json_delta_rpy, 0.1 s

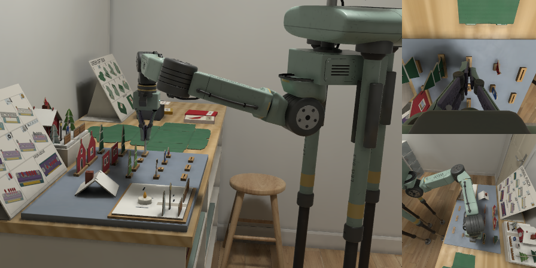R 577 -410 87, 0 0 -100, -93 37 0, 3. Base. Camera 958 1400 516, -30 -93 -22, -96 29 5

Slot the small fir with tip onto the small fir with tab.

{"arm": {"position": {"x": -0.1, "y": 0.0, "z": 9.0}, "grip": 0.00}}
